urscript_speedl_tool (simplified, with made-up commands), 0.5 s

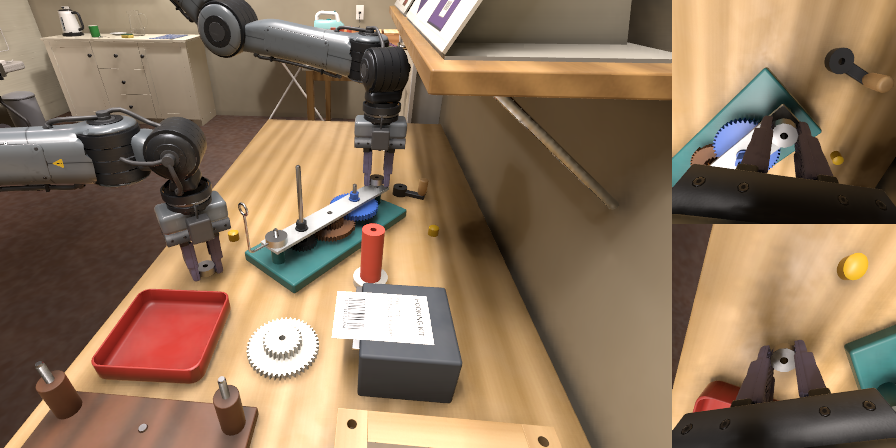R -217 394 478, 0 100 0, 84 0 54, 27. L 83 330 682, 0 100 0, 100 0 -8, 28. Base. Camera 409, 0 54 84, 100 0 0

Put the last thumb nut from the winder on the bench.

right: speedl(in_tool([0.000, 0.000, 0.002, 0.00, 0.00, 0.00]), a=5)
right: rq_move(147)
left: speedl(in_tool([0.000, 0.000, -0.006, 0.00, 0.00, -0.42]), a=5)
left: rq_move(201)
set_base([0.000, 0.000, 0.000])
